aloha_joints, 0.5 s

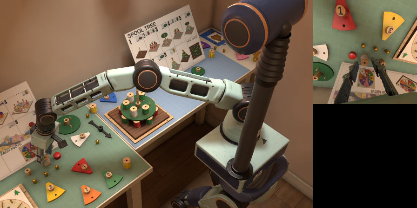R joints -45 67 25 47 -34 57 36, 490 589 55, 23 14 -96, -53 85 0, 46. Torso joints 333. Base. Camera -401 780 1125, 54 -46 -70, -65 -76 0
[-0.779, 1.172, 0.434, 0.826, -0.599, 0.989, 0.634, 0.33, 0.333, 0.000, 0.000, 0.000]

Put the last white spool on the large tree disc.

[-0.780, 1.180, 0.428, 0.836, -0.601, 0.969, 0.640, 0.33, 0.333, 0.000, 0.000, 0.000]
